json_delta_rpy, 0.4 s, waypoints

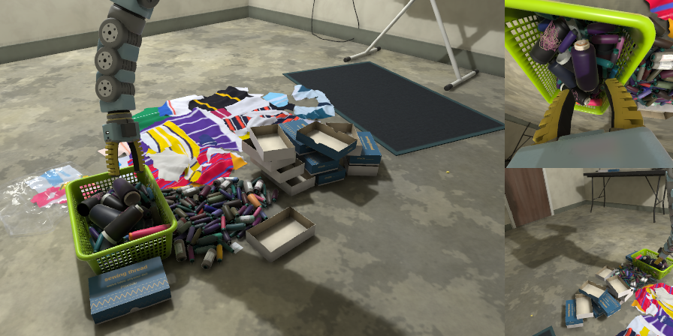R 410 104 151, 19 44 -88, -94 -16 -29, 53. Base. Camera 622 956 708, -50 -67 -56, -80 60 0

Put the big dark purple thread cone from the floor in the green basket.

{"arm": {"position": {"x": -0.9, "y": -1.0, "z": 41.2}, "rotation": {"roll": 0.0, "pitch": -0.1, "yaw": 0.0}}}
